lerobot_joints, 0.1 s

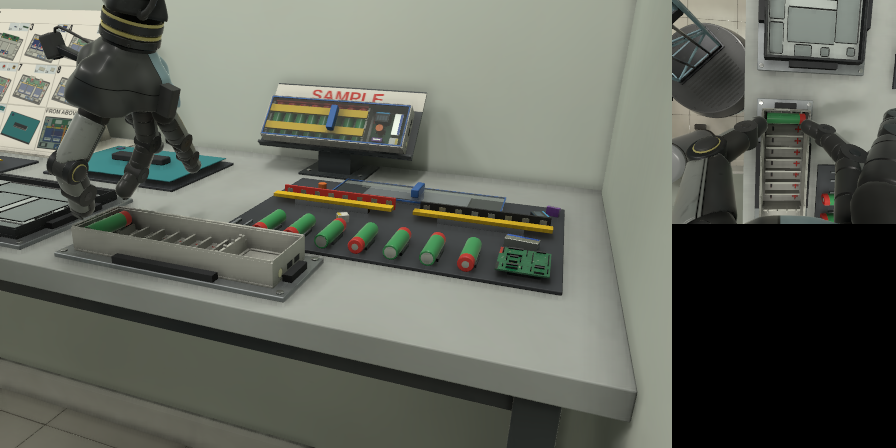R joints 14 27 29 130 8 36 -40, 473 170 73, -22 26 -94, 70 72 3, 45, tips 0 -35 176, 30 125 157, 0 33 178, -30 125 157. Torso joints 449. Base. Camera 467 -523 269, 37 86 -34, 92 -39 2
{"j1.pos": 13.6, "j2.pos": 26.8, "j3.pos": 29.2, "j4.pos": 129.9, "j5.pos": 8.5, "j6.pos": 35.7, "j7.pos": -39.5, "grip.pos": 29, "thumb_x.pos": 0.0, "thumb_y.pos": -34.9, "thumb_z.pos": 175.6, "index_x.pos": 30.3, "index_y.pos": 125.0, "index_z.pos": 156.7, "middle_x.pos": 0.0, "middle_y.pos": 33.3, "middle_z.pos": 178.2, "ring_x.pos": -30.3, "ring_y.pos": 125.0, "ring_z.pos": 156.7, "t1.pos": 449.2, "forward.pos": 0.0, "left.pos": 0.0, "turn_left.pos": 0.0}

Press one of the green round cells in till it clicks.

{"j1.pos": 6.8, "j2.pos": 21.6, "j3.pos": 26.8, "j4.pos": 135.3, "j5.pos": -3.9, "j6.pos": 28.3, "j7.pos": -24.1, "grip.pos": 30, "thumb_x.pos": 0.0, "thumb_y.pos": -34.8, "thumb_z.pos": 175.6, "index_x.pos": 30.3, "index_y.pos": 124.9, "index_z.pos": 156.8, "middle_x.pos": 0.0, "middle_y.pos": 32.9, "middle_z.pos": 178.1, "ring_x.pos": -30.3, "ring_y.pos": 124.9, "ring_z.pos": 156.8, "t1.pos": 449.1, "forward.pos": -0.1, "left.pos": 0.0, "turn_left.pos": 0.0}
